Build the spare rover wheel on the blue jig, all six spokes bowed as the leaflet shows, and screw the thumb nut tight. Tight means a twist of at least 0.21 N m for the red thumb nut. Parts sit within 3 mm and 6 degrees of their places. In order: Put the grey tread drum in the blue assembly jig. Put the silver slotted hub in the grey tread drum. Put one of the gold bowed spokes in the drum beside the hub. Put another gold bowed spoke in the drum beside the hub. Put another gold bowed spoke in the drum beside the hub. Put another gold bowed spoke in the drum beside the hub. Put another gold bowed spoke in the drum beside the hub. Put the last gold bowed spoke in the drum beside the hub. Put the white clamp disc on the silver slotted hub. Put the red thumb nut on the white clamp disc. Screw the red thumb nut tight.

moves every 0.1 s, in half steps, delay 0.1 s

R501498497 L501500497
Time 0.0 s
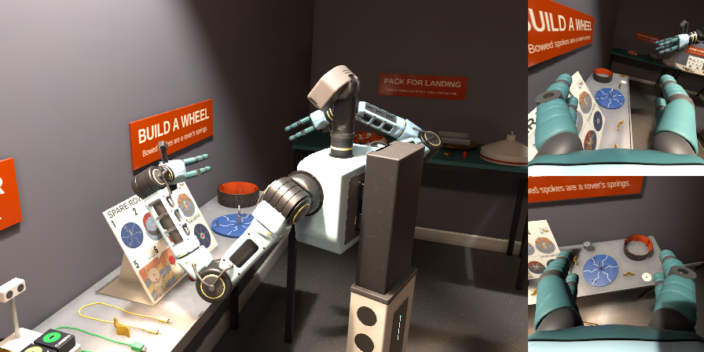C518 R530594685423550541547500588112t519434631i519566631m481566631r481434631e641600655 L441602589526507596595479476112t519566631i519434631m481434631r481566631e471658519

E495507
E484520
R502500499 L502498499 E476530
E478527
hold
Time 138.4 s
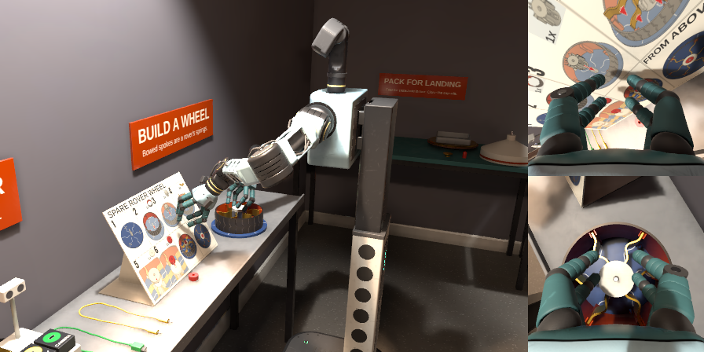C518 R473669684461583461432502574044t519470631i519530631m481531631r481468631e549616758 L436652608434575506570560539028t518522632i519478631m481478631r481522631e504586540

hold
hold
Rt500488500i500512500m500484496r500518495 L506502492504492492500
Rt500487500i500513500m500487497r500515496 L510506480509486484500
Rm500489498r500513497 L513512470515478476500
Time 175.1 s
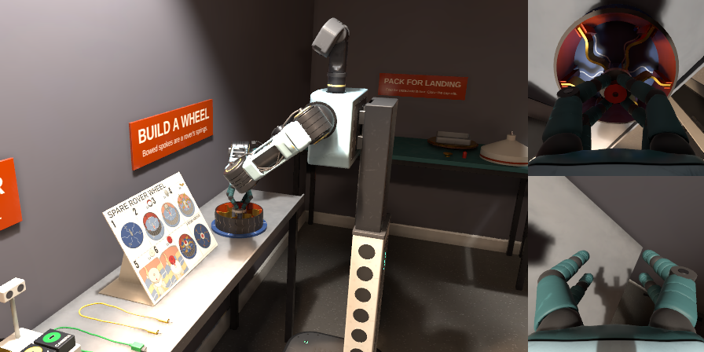C518 R486652758441575531484451586070t519457631i519543631m481543631r481457631e582589778 L475669686499600500600501508006t519508632i519486631m481489632r481514631e482615609

L501500497497638499500t499493497i500508498m500510496r500492498
L501500497497638499500t499490495i500514495m500515493r500487495
L501500497497638499500t499488494i500515493m500518491r500485493e480466503
L501500497499636498500r500488495
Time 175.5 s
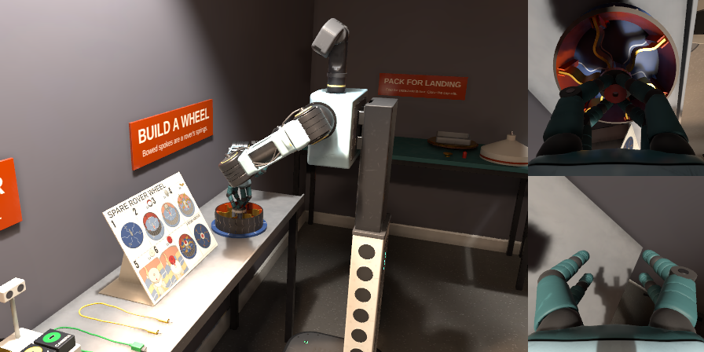C518 R486652758441575531484451586070t519457631i519543631m481543631r481457631e582589778 L475669686499600499574501433000t520506631i519490630m481490632r481509630e478610609

L501498497499638498500
L501498497499638498500i500512495
L503498497497638499500
L503498497498636501500
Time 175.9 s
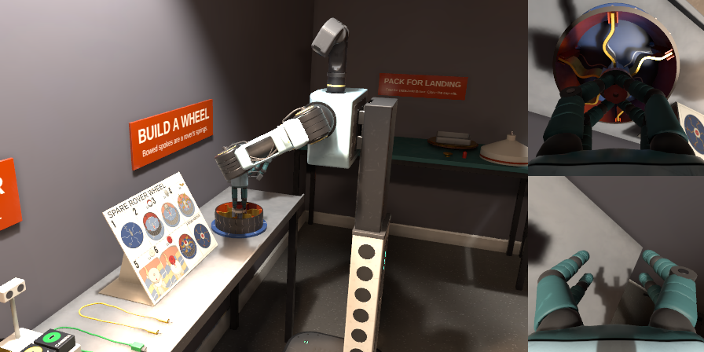C518 R486652758441575531484451586070t519457631i519543631m481543631r481457631e582589778 L475670686499600500503500400000t520505630i519490630m481492631r481509630e475605610

L503498497498636501500e487472507
L503498497499638498500
L503498497497638499500
L503498497497638499500
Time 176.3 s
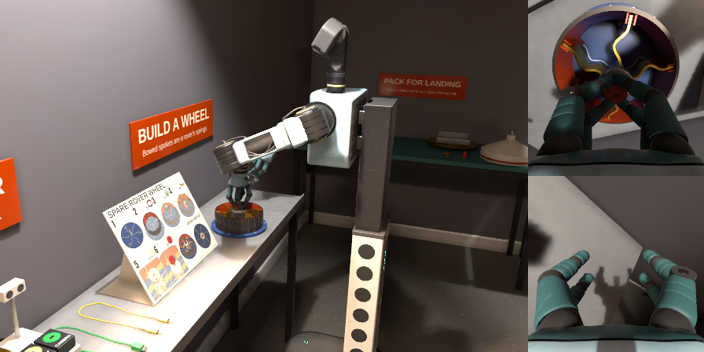C518 R486652758441575531484451586070t519457631i519543631m481543631r481457631e582589778 L475670686499600500430499429000t520505630i519491630m481492631r481509630e473601610

L501498497498638501500
L501498497497638499500e492476507
L501498497497638499500
L501498497497636499500
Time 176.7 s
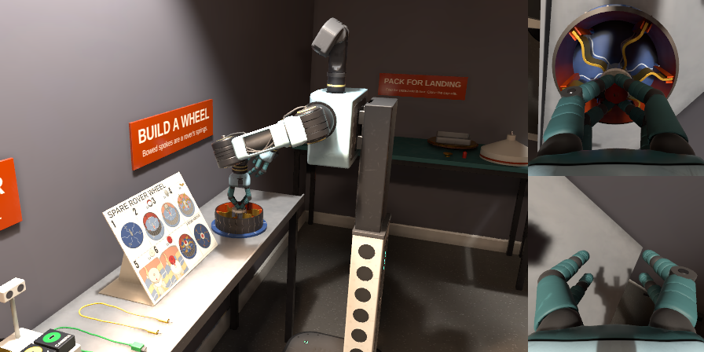C518 R486652758441575531484451586070t519457631i519543631m481543631r481457631e582589778 L475670686499600499401499512000t520505630i519491630m481492631r481509630e472596612

L501498497500636500500
L501498497500636500500e494478506
L501498497500638500500m500515493
L501498497498638501500t499497498i500506497m500508496r500495497
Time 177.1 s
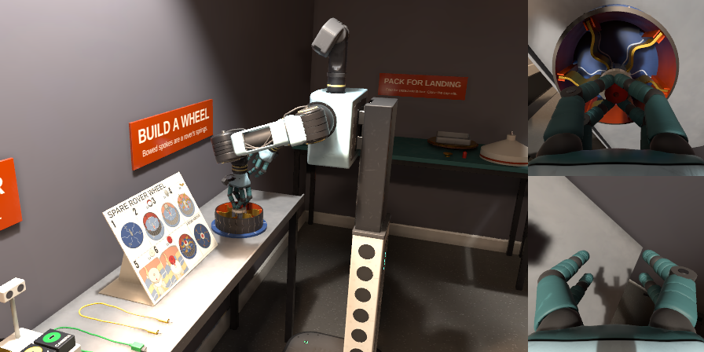C518 R486652758441575531484451586070t519457631i519543631m481543631r481457631e582589778 L475670686499600500432500573000t520505630i519491630m481492631r481509630e471594612

L501498497498630501500t499508500i500496500m500496499r500505500
L501498497498592501500t499516501i500489501m500487500r500512501
L501498497500550500500t499516500i500487501m500486500r500513501
Lt499514500i500488501m500487500r500511501
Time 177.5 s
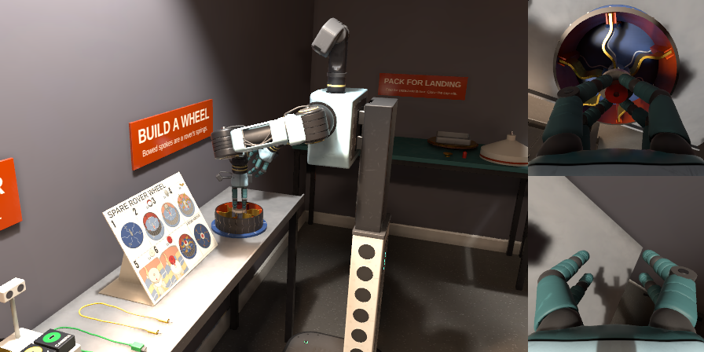C518 R486652758441575531484451586070t519457631i519543631m481543631r481457631e582589778 L475670686499600499495501600019t519518631i519483631m481483631r481518631e470591613

Lt499506500i500495500m500494500r500505500
Lt500501500i500499500m500499500r500501500
Lt500498500
L501500497500474500500
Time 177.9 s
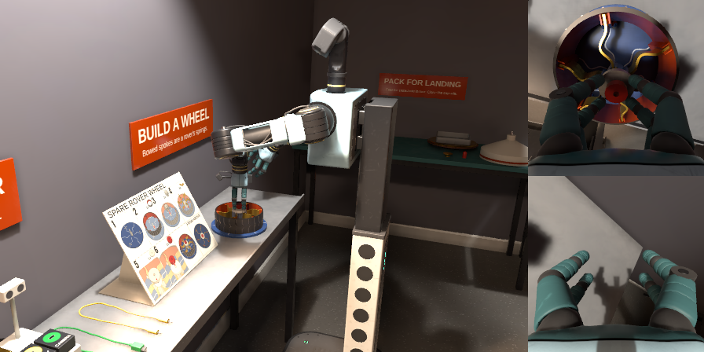C518 R486652758441575531484451586070t519457631i519543631m481543631r481457631e582589778 L475670686499600500497500600029t519523631i519478631m481478631r481522631e470591613

L501500497500432500500e501504504
L501498497501394502500
L501498497503372501500
L501498497503364501500
